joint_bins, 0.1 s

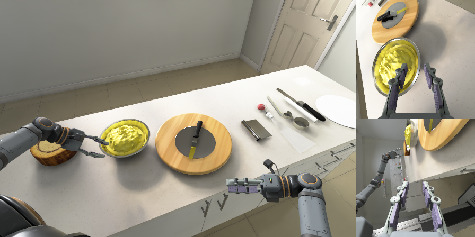R joints 25 1 54 71 -102 -16, 477 -16 1048, -26 92 -29, 8 -28 -96, 35. L joints -16 67 65 122 -63 50, 420 520 1032, 42 -52 -74, -91 -21 -37, 42. Torso joints 939. Camera 128 37 1676, 65 29 -70, 41 -91 0

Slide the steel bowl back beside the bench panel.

128 128 128 128 128 128 85 126 130 129 131 129 128 100 128
